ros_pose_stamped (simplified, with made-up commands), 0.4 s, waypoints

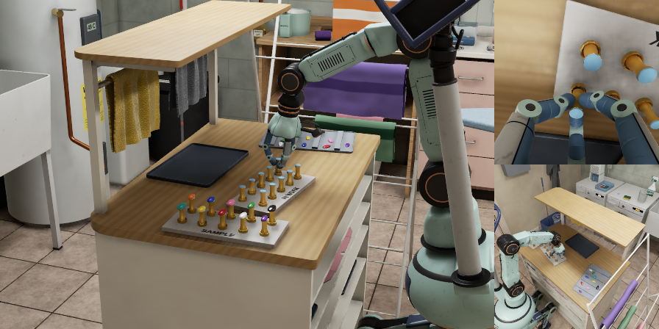R 425 -41 901, 16 -5 -99, 46 89 3, 6, tips 0 -10 146, 10 6 146, -10 6 145. Base. Camera -60 1735 1600, 29 -89 -36, -95 -31 0
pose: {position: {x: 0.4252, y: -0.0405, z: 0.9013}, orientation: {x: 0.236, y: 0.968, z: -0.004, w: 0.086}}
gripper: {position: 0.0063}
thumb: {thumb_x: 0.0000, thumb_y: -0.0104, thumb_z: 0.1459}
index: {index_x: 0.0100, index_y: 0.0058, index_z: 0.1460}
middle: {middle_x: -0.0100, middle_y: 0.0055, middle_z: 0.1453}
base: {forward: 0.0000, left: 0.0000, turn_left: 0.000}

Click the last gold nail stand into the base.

pose: {position: {x: 0.4251, y: -0.0406, z: 0.8894}, orientation: {x: 0.236, y: 0.968, z: -0.004, w: 0.086}}
gripper: {position: 0.0022}
thumb: {thumb_x: 0.0010, thumb_y: 0.0071, thumb_z: 0.1354}
index: {index_x: -0.0087, index_y: -0.0089, index_z: 0.1312}
middle: {middle_x: 0.0072, middle_y: -0.0048, middle_z: 0.1338}
